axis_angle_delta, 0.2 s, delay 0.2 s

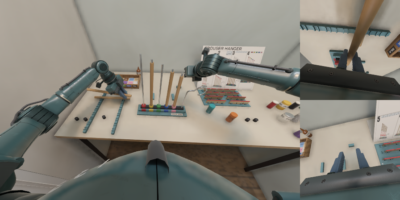R 627 -199 967, 74 3 -67, 4 -100 0, 35. L 553 179 858, 4 -42 -91, 99 -11 9, 15. Base. Head 3 46. Camera 110 4 1282, 70 3 -72, 5 -100 0

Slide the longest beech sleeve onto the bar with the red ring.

right position: 0.0 0.0 0.0
left position: -0.3 -0.9 5.3; rotation: 0.27 -0.61 -0.75 17.8; gripper: 0.0
base: 0.0 0.0 0.0
head: 0.2 -0.1
